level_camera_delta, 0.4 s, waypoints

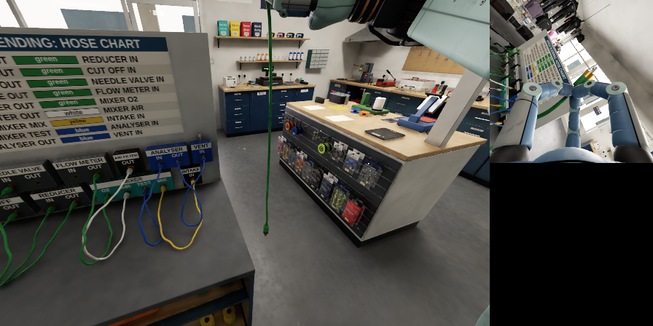R 29 -99 405, -95 -17 25, 30 -51 80, 1, tips 0 -5 134, 6 6 129, -7 11 135. Base. Head -17 32. Camera 562, 0 53 85, 100 0 0

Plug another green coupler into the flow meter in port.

R500500500500500500512t500520482i484489485m522480474 B502558501
